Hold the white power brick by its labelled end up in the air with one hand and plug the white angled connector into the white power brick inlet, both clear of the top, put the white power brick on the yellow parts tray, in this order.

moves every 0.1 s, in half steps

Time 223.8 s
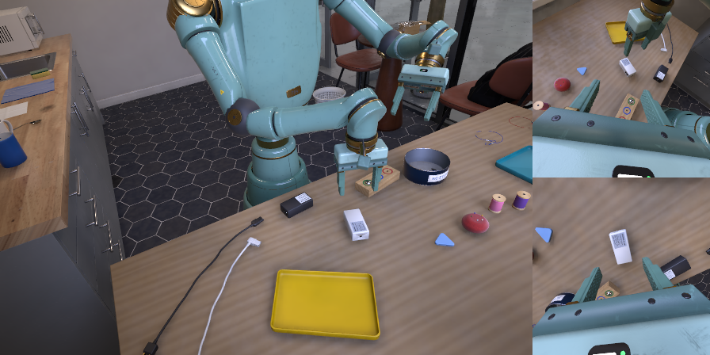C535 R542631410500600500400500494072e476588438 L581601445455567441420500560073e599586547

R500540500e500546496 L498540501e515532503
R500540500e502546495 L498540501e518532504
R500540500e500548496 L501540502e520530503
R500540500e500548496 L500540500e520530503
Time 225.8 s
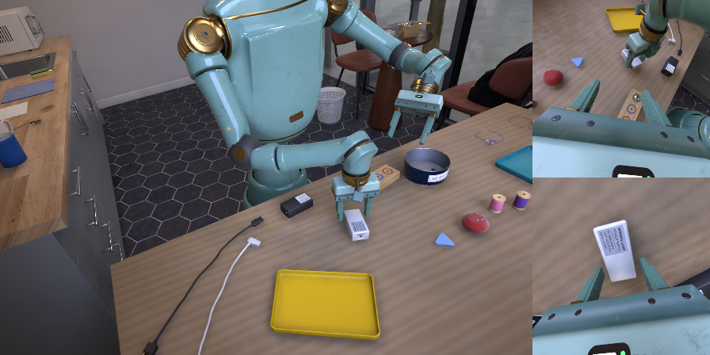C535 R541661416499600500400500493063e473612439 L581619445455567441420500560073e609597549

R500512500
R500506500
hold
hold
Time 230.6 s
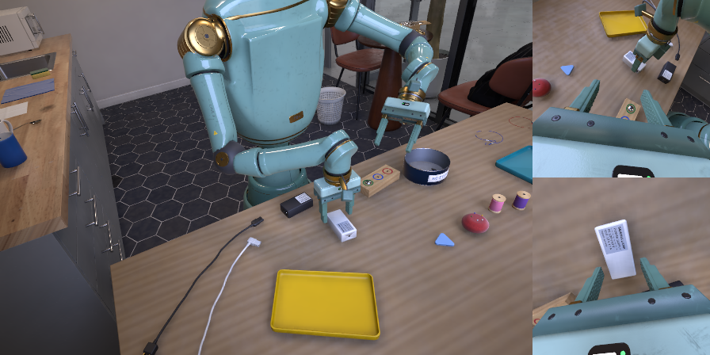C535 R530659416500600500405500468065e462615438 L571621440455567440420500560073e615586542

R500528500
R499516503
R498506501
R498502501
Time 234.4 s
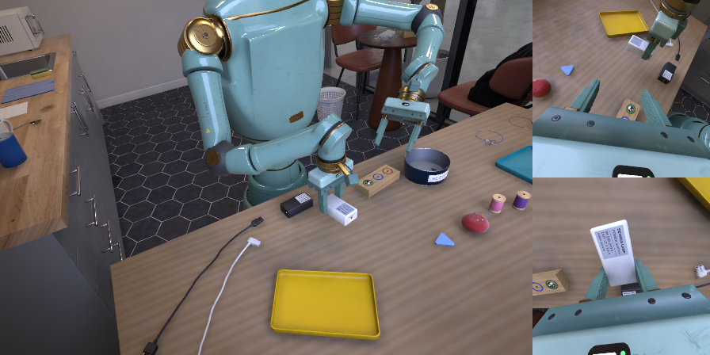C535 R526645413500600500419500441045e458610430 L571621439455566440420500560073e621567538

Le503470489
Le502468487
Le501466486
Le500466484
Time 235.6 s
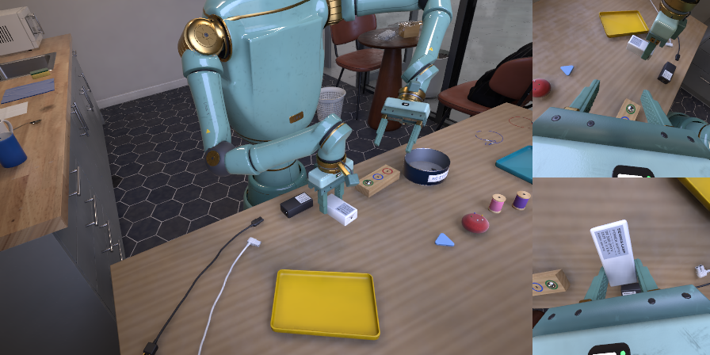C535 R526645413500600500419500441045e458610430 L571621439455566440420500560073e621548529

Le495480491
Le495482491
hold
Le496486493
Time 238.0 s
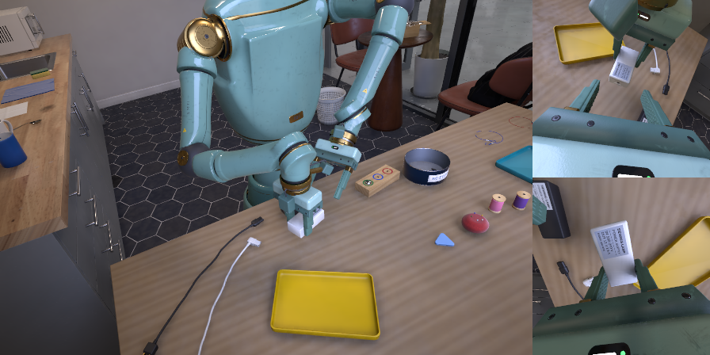C535 R503644394500600500571500430045e442608427 L519633412455567441420500560073e576541481

R488496490500474500500 L466506484
R493496495500482500500 L478504489
R495498496499486498500 L483502493500500500500
R496498497499492498500 L489500497
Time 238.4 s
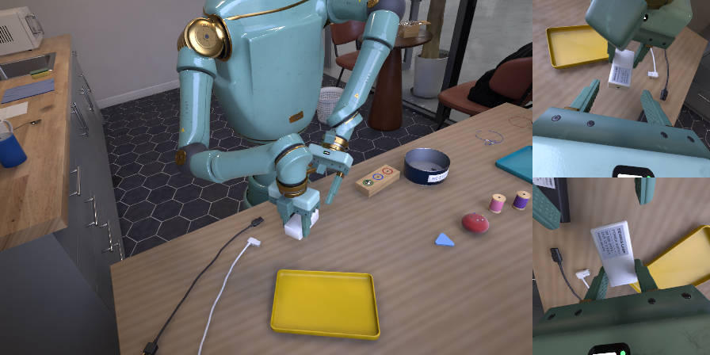C535 R501644392500600500580500439045e440607427 L514634410455567441420500560073e570543478

R498498501
hold
hold
hold
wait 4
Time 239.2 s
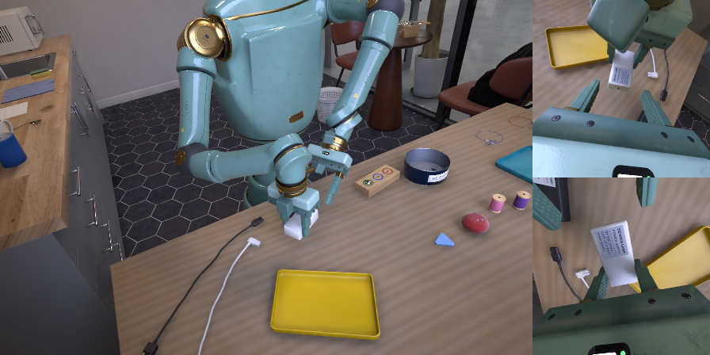C535 R501644393500600500580500440045e440608428 L514634410455567441420500560073e570543478

L491514487500500500495
L481530474500500500489
L477538469
R500498500 L479532473
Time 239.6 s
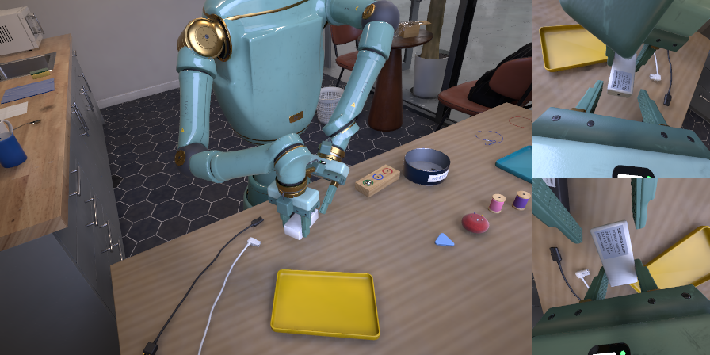C535 R501644393500600500580500440045e440608428 L511639405455567441420500560062e566550477

L485522481
L493512490
L497504495
L497502499500500500497
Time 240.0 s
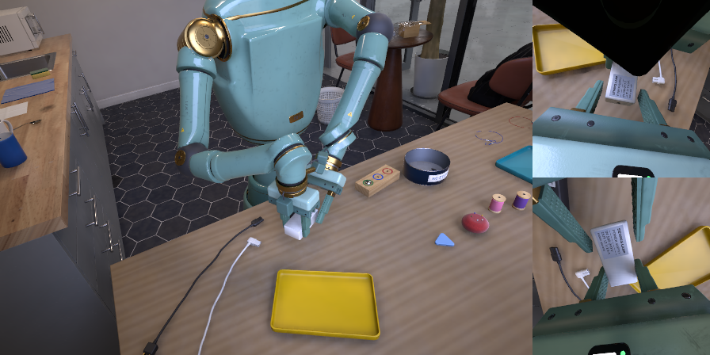C535 R501644393500600500580500440045e440608428 L509643402455567441420500560062e564555477

L498500501500500500497
hold
L500498500500500500460
L500498500500500500460
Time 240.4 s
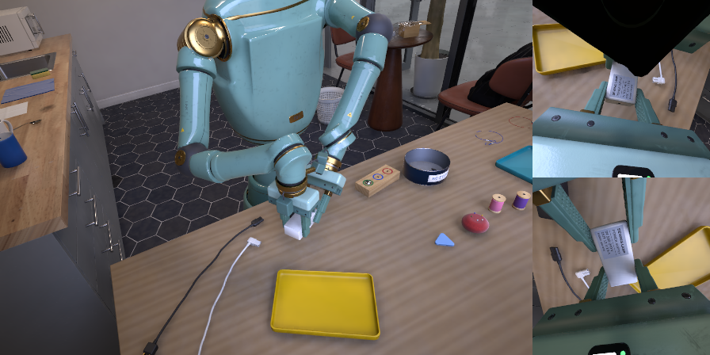C535 R501644393500600500580500440045e440608427 L509643402455567441420500560045e563556476

R500498500500500500500 L498498501500500500490
L498500501500500500490
L498500501500500500490
hold
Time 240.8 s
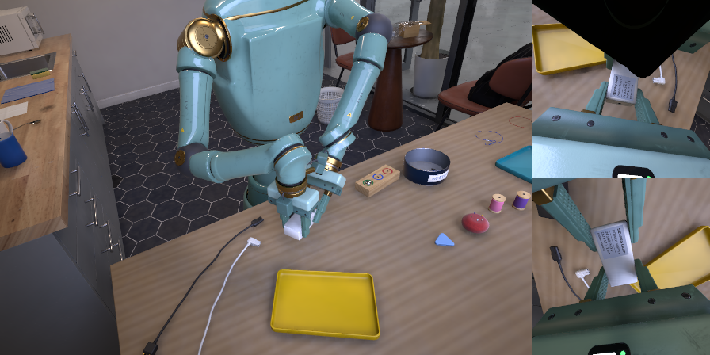C535 R501644392500600500580500440045e440607427 L509643402455567441420500560045e563556476

hold
hold
hold
R501498502500500500515
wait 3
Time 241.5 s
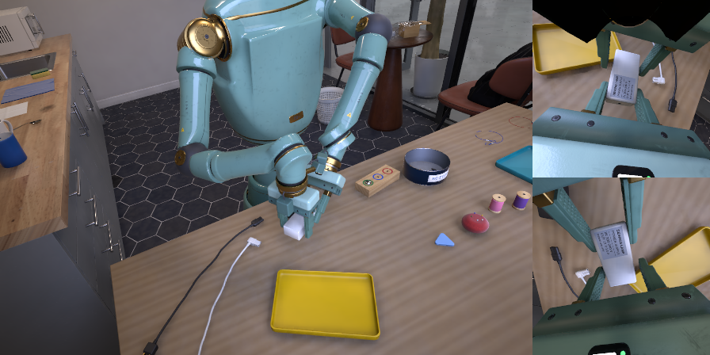C535 R501644393500600500580500440060e440607427 L509643402455567441420500560045e563556476

R494494492
R482486478
R466480470
R450480470500498500500e468488495
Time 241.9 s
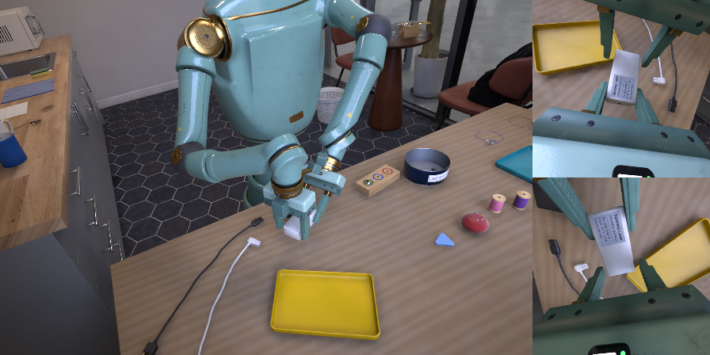C535 R497641389500600500580500440060e438605426 L509643402455567441420500560045e563556476

R438490490499494498500
R428508522498490496500
R422520546496488497500e416514551
R422526553496488497500e420516563
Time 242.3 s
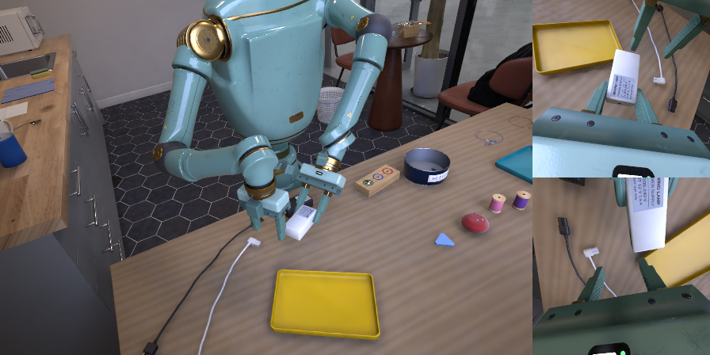C535 R483642391502600499584497445060e424606432 L509643402455567441420500560045e563556476

R429532549498490496500e430516569
R438540545499492498500e445516572
R454546533499494498500e469518564
R475544520500496500500e490520549
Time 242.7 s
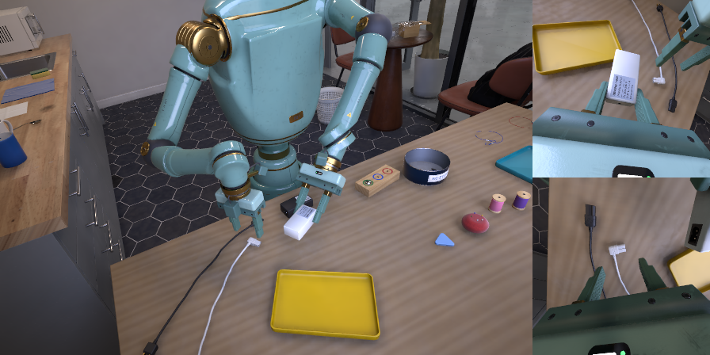C535 R470650400505600497587494451060e412610446 L509643402455567441420500560045e563556476

R489536508
R496524502
R498512501
R501504502
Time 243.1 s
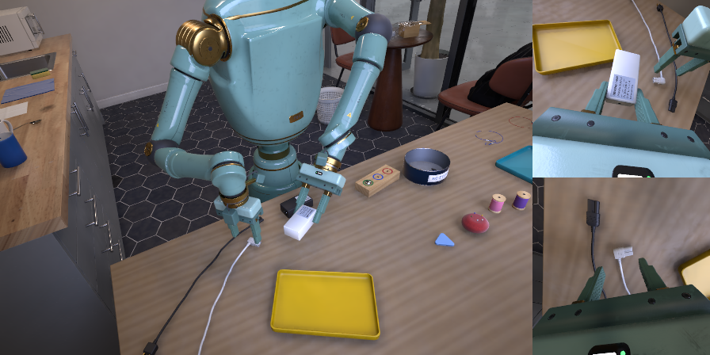C535 R468656401504600498587495451060e412612450 L509643402455567441420500560045e563556476

hold
hold
hold
R496514497500502500474
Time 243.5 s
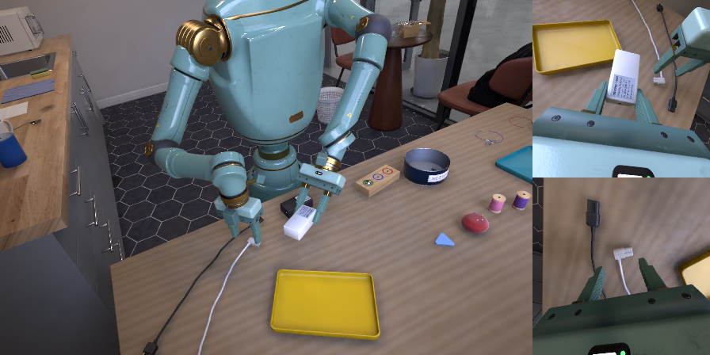C535 R468656401504600498587495451060e413612450 L509643402455567441420500560045e563556476

R493526495500504500463
R495530496499504498500
R497524499499502498497
R498516501500502500500
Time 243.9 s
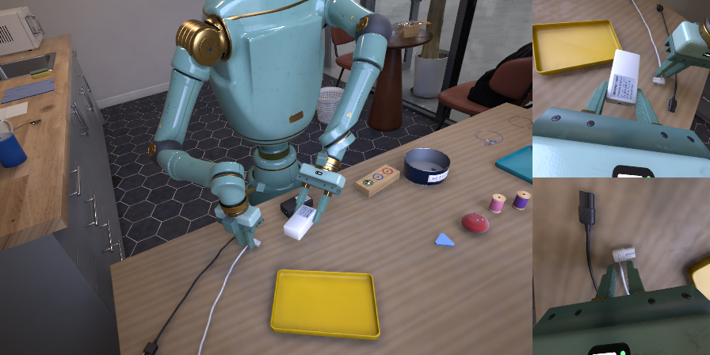C535 R467662400505600498586495449020e414614453 L509643402455567441420500560045e563556476

R498508501
R500504500
hold
R501500502
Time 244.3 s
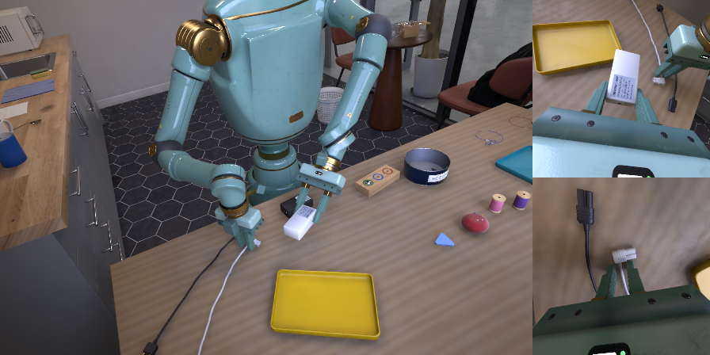C535 R467663400505600498586495449020e414614453 L509643402455567441420500560045e563556476

R501500502498500501480
Re505506504
R500500500500500500500
hold
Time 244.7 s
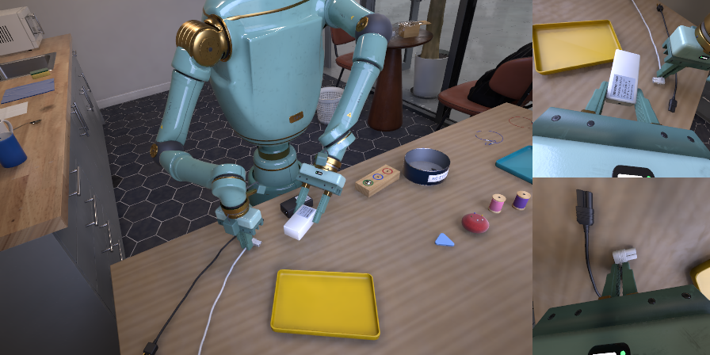C535 R467664400504600498586495449006e415615454 L509643402455567441420500560045e563556476

hold
hold
R498476501
R501452502
R504432503
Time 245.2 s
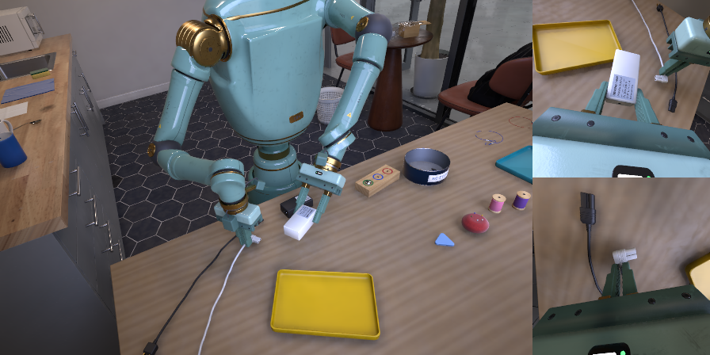C535 R467659400504600497586495449006e413613452 L509643402455567441420500560045e563556476

R513424502502502499500e490472460
R535432502502508499500
R558448503501514502500
R561466499501514502500
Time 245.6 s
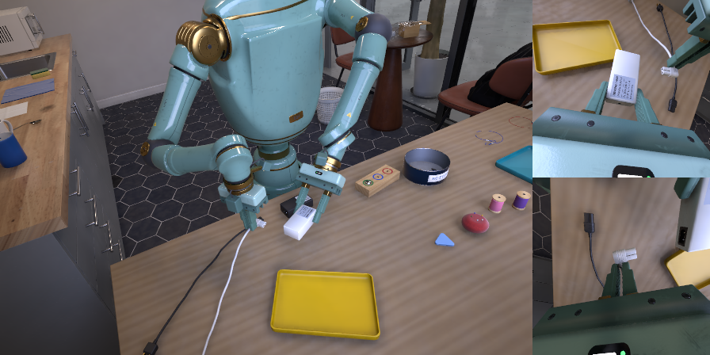C535 R474645401504600497583495444006e414608441 L509643402455567441420500560045e563556476

R552480495502510499500
R534490496
R519494497499502498500
R508498498
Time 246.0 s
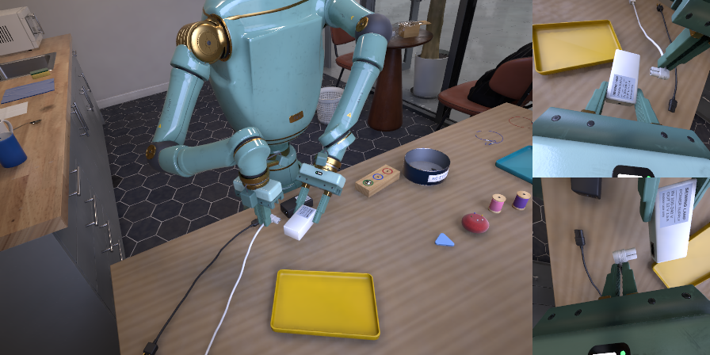C535 R482642400504600497580495440006e419607436 L509643402455567441420500560045e563556476

hold
hold
R500498500
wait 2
R509500491502500504500
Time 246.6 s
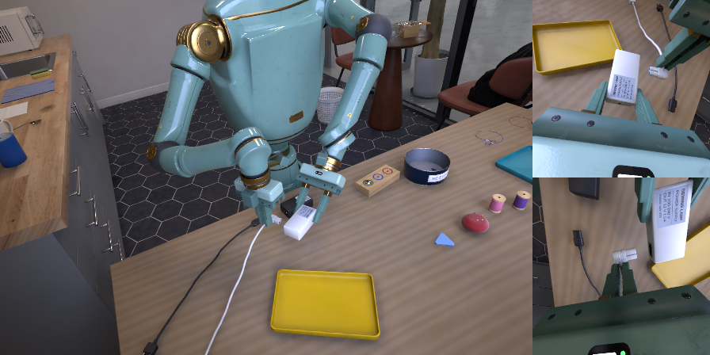C535 R483642399504600497580495440006e420607436 L509643402455567441420500560045e563556476

R516500483503500505500e530500480
R517498482e528502485
R512498489
hold
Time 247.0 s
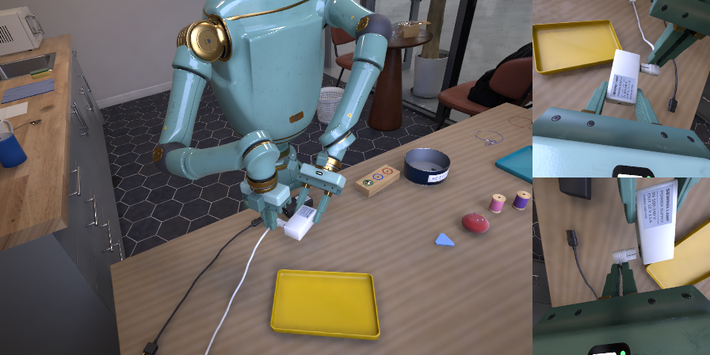C535 R486642396502600498580498440006e425607432 L509643402455567441420500560045e563556476

hold
hold
hold
R504500498501502502500
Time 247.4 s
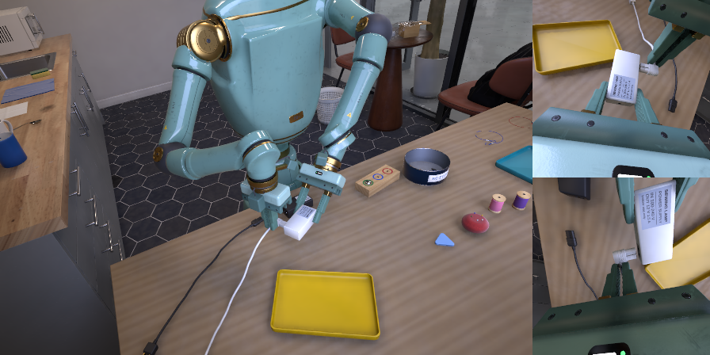C535 R486642396502600498580497440006e425607432 L509643402455567441420500560045e563556476

R505500497501504502500
R505498497
R506498499
R505498497
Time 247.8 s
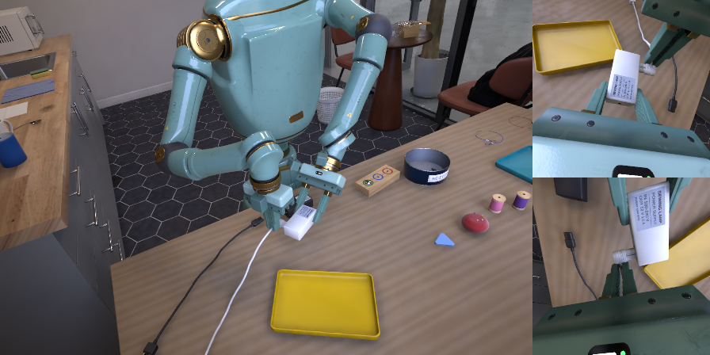C535 R488642395501600499579498439006e426607431 L509643402455567441420500560045e563556476

R507498496
R507500496
R507500496
hold
